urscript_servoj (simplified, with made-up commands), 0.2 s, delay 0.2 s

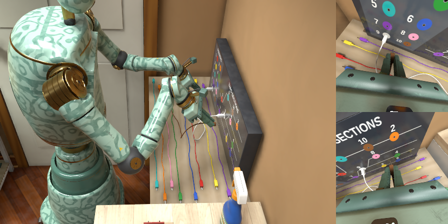R joints 40 19 -38 117 42 -126 -86, 554 -171 201, 72 -17 -67, -24 -97 -1, 11. L joints 33 20 -35 101 29 -94 -108, 583 183 90, 68 9 -73, 12 -99 -1, 11. Torso joints 328. Base. Camera 257 -1037 1026, 11 74 -66, 99 -12 4
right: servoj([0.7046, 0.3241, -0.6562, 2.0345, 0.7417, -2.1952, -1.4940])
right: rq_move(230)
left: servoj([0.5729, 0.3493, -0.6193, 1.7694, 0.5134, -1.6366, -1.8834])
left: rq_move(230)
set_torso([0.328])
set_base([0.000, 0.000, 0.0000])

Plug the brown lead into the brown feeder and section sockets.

right: servoj([0.8500, 0.2911, -0.6713, 1.9060, 0.8643, -2.0870, -1.6644])
right: rq_move(255)
left: servoj([0.6441, 0.3472, -0.7336, 1.6074, 0.4760, -1.3618, -2.0377])
left: rq_move(255)
